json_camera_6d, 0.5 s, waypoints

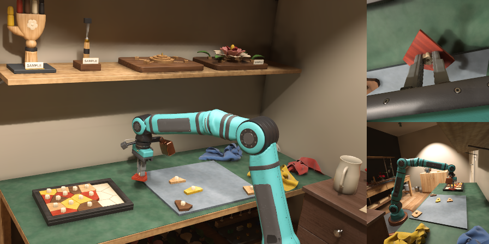R -188 223 1886, -9 95 31, -55 -31 78, 17. Camera 896, 10 -95 -30
{"arm": {"position": [-0.188, 0.223, 1.886], "rotation": [-0.832, 0.094, -0.547, -0.547, -0.307, 0.779], "gripper": 0.017}}

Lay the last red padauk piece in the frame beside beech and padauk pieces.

{"arm": {"position": [-0.319, 0.223, 1.859], "rotation": [-0.993, -0.067, -0.098, -0.072, -0.311, 0.948], "gripper": 0.000}}
